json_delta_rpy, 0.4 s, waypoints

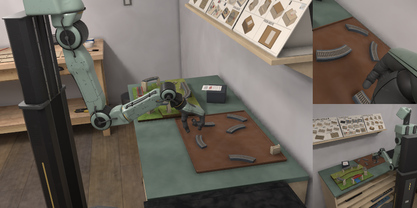R 578 116 60, 0 3 -100, 89 45 1, 24, tips 20 26 149, 20 87 150, 8 53 89, -13 48 80. Base. Camera 744 -1348 876, -21 88 -42, 98 20 -6

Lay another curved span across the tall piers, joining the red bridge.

{"arm": {"position": {"x": 32.2, "y": -42.0, "z": -19.9}, "rotation": {"roll": -1.7, "pitch": -0.6, "yaw": -9.7}, "thumb": {"thumb_x": -0.1, "thumb_y": 0.1, "thumb_z": 0.0}, "index": {"index_x": -0.4, "index_y": 0.0, "index_z": -0.2}, "middle": {"middle_x": -0.4, "middle_y": 0.3, "middle_z": 0.3}, "ring": {"ring_x": 0.0, "ring_y": -0.1, "ring_z": -0.4}}}
